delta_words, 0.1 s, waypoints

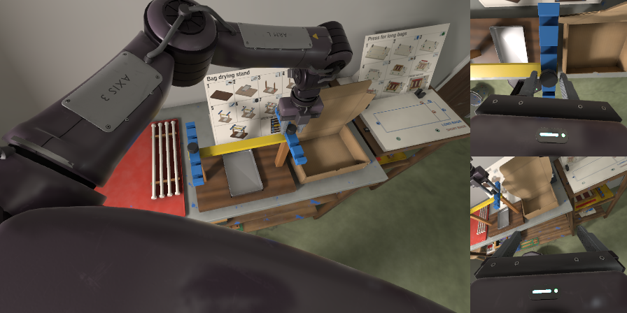R 577 403 32, -21 64 74, 96 26 5, 110. L 175 539 406, 0 100 0, 99 0 12, 43. Base. Head 17 60. Camera 806, 0 87 50, 100 0 0

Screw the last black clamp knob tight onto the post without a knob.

R left 1 L right 1 up 1 away 1 ccw 41 B500500500 E495500
